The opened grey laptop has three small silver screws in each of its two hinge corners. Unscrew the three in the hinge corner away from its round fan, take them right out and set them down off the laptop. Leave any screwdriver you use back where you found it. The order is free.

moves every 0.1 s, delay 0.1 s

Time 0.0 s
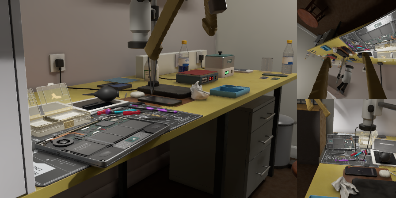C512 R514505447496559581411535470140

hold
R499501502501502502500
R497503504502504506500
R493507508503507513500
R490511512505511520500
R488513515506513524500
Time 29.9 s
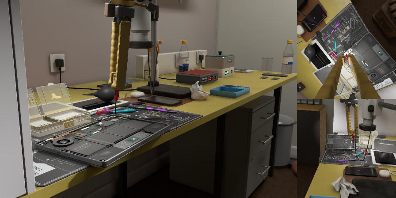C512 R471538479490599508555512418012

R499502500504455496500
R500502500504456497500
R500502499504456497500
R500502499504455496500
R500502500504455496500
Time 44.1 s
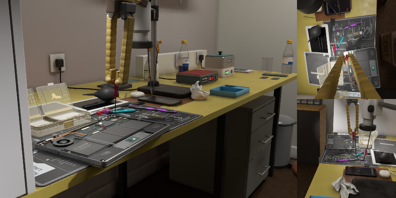C512 R470535479491599507572511432012

R500499500496544503500
R500500500496544503500
R500500500496544503500
R501500500496544503500
R501499500496544503500
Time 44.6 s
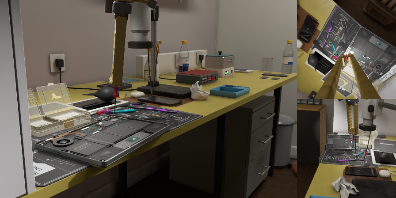C512 R470535479491599507497507400012

R500499500496541503500
R500499500498526502500
R500500500
hold
hold
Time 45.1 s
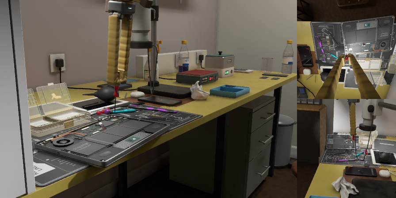C512 R471535479491599508452502413012

R500506501
R500511501500497500500
R500508501501482499500
R500502500503465497500
R500502500504457497500
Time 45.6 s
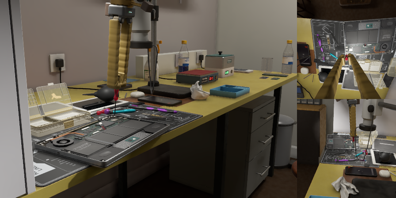C512 R470537480490599507469504405012

R500502500505456497500
R500502500504456497500
R499502500504455496500
R500502500504455497500
R500503499505455497500
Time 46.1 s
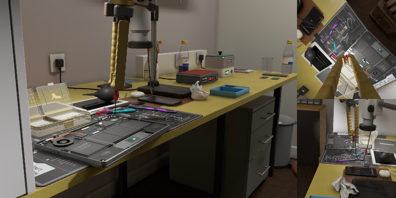C512 R470537480491599507549510413012

R500502499505455497500
R500502500504455497500
R500502500503456497500
R500502500504456496500
R500502499505455496500
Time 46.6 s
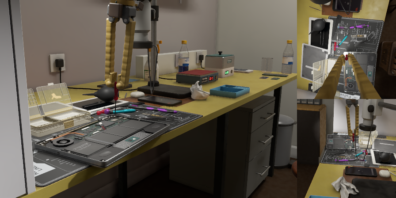C512 R470537479491599507597511478012

R500502500504455497500
R500502500504455497500
R500502500504455497500
R500502499504455497500
R500502500504456497500
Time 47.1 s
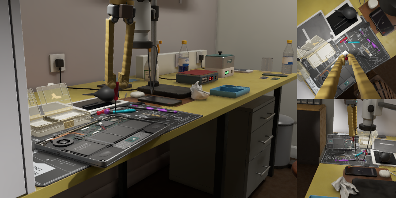C512 R470537479491599507586504551012

R500502500504456497500
R500502500504455497500
R500502499505455497500
R500502500505455497500
R500502500504455497500
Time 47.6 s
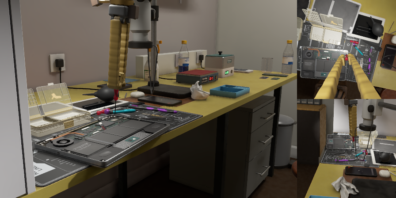C512 R470537479491599508513494599012

R501502500504455497500
R501502500504456497500
R500502500504456497500
R500502500504455496500
R500502500505455497500
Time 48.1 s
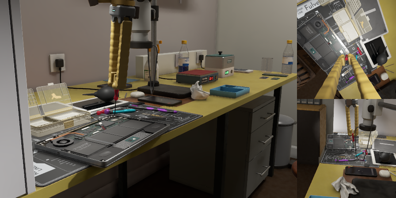C512 R471537479490599507442489581012

R500502500504455497500
R500502500504455497500
R500502500504455497500
R500502500504456497500
R500502501504456497500
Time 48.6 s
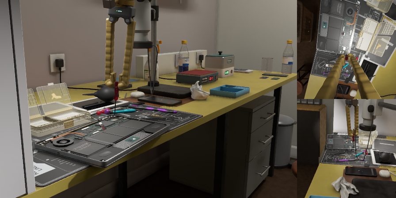C512 R471537479491599507400491502012

R500502500504455497500
R500501500504458497500
R500496500503474498500
R500491500501493500500
R500491500498516502500
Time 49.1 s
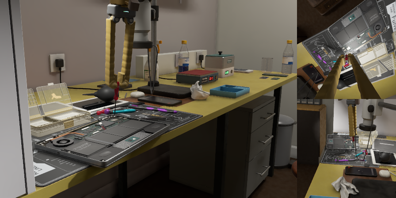C512 R471536479491599507418497442012

R500496500497535503500
R500500500496543503500
R500500499496543503500
R501500499496543503500
R500499500496544503500
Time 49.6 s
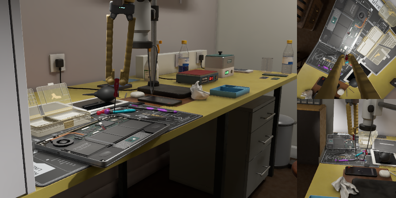C512 R471535479490599507401490505012

R500500500496544503500
R500500500495544503500
R500500499496544503500
R500499500496544503500
R500499500496544503500
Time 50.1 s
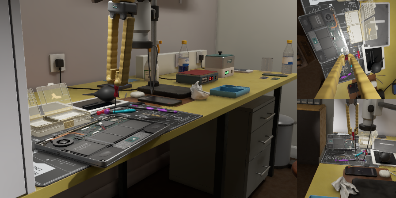C512 R471535479491599508438488577012

R500500500495544503500
R499500500496544503500
R499500500496544503500
R500499499496544503500
R500499499496544504500
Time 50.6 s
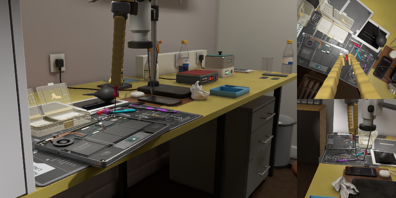C512 R470535479491599507508493599012

R500499500496544504500
R500500501496544503500
R500500500495544503500
R500500500496544503500
R500500500496544503500
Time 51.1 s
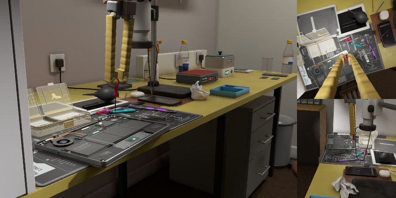C512 R470535479491599507584504555012

R500500500496544503500
R500499500496544504500
R500499500496544504500
R500499500496544503500
R500500501496544503500
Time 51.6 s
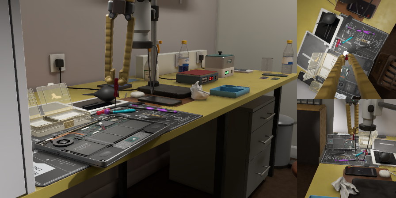C512 R470535479491599507596511475012

R500500501496544503500
R500500500496544503500
R500499500496544503500
R501499500496544503500
R501500500496544504500
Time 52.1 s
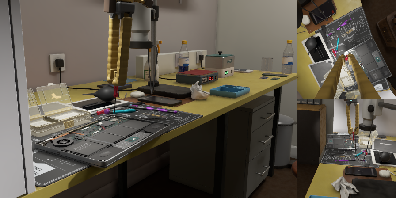C512 R470535479491599507545510412012

R500500500496544504500
R500500500496544503500
R500500500496544503500
R500500500497541503500
R501499500498525502500
